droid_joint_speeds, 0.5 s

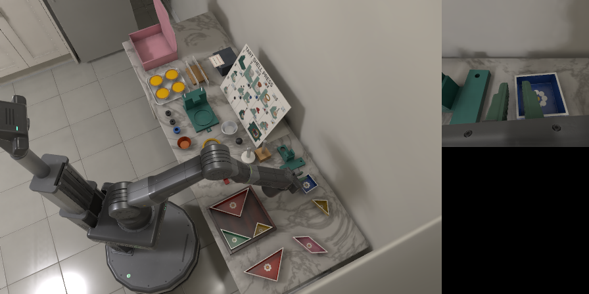R joints -17 65 61 85 20 81, 771 284 57, 62 53 -57, 65 -76 0, 18. Torso joints 480. Base. Camera 524 -374 1549, -9 45 -89, 99 14 -2

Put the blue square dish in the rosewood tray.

[0.00, 0.09, -0.06, 0.09, 0.00, -0.10, 0.84, 0.000, 0.000, 0.000, 0.000]
